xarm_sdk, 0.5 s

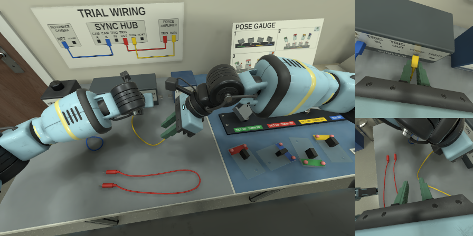R 431 -8 113, 7 64 -76, 100 -9 1, 28. L 616 81 52, 67 0 -74, 1 -100 0, 15. Base. Head -8 50. Camera 187 -10 460, 63 -9 -77, -14 -99 0
right.set_servo_cartesian([430.7, -8.0, 113.4, 179.0, -40.3, 85.7])
right.set_gripper_position(215)
left.set_servo_cartesian([616.5, 80.8, 51.8, 179.7, -41.9, 0.7])
left.set_gripper_position(115)
base.move(0.0, 0.0, 0.0)
head.move(-7.8, 50.4)

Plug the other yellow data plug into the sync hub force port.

right.set_servo_cartesian([431.8, -7.9, 113.1, 179.1, -40.3, 85.7])
left.set_servo_cartesian([628.6, 81.3, 50.8, 179.8, -42.0, 0.7])
left.set_gripper_position(0)
base.move(0.2, 0.0, 0.0)
